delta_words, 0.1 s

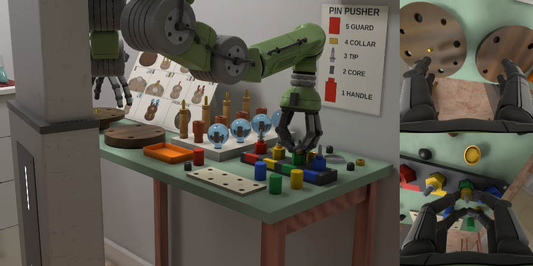R 232 378 1310, -8 99 -13, 84 0 -54, 17, tips 18 -16 146, 18 17 147, -18 6 143, -18 -5 143. L -283 338 1710, 0 100 0, 77 0 -64, 126, tips 18 74 147, 18 -74 147, -18 -74 147, -18 74 147. Base. Camera 448, 0 25 97, 100 0 0

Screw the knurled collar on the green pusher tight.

R left 3 away 2 cw 11 close 15t500516493i500474488m500487494r500513493 L right 0 B500500500
